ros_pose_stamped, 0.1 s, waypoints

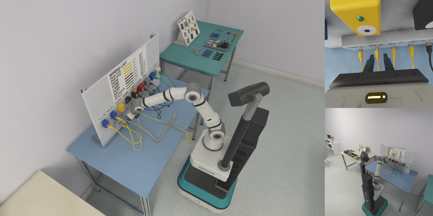R 676 215 119, 48 0 -88, -1 -100 -1, 27. Base. Camera -20 948 1254, 34 -60 -72, -87 -49 0
pose: {position: {x: 0.6763, y: 0.2152, z: 0.1191}, orientation: {x: -0.969, y: 0.006, z: -0.246, w: 0.002}}
gripper: {position: 0.0270}
base: {forward: 0.0000, left: 0.0000, turn_left: 0.000}

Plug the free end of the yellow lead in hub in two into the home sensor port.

pose: {position: {x: 0.6295, y: 0.1724, z: 0.1688}, orientation: {x: -0.966, y: 0.085, z: -0.241, w: -0.020}}
base: {forward: -0.0004, left: -0.0001, turn_left: -0.001}
